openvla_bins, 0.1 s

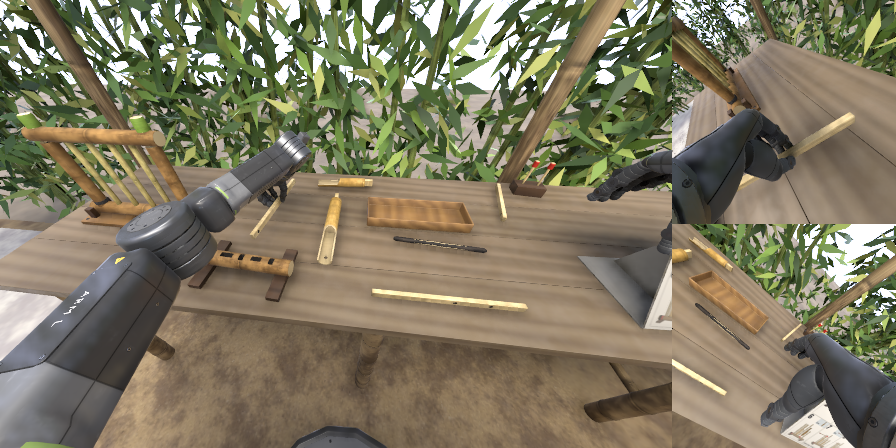R 448 -10 342, 1 73 68, 6 -68 73, 96, tips 15 -12 123, 21 106 124, 4 106 125, -13 107 122, -28 104 102. L -185 -83 710, 7 61 79, 95 21 -24, 8, tips 16 -32 124, 21 -55 126, 4 -55 125, -13 -54 121, -27 -51 109. Base. Camera 485, -1 -73 -68

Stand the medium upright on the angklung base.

128 128 128 128 128 128 255 128 128 128 128 128 128 128 128 128 128 128 128 128 128 128 128 122 122 128 128 128 0 128 128 128 128 128 128 128 128 128 128 128 128 128 128 128 128 128 128
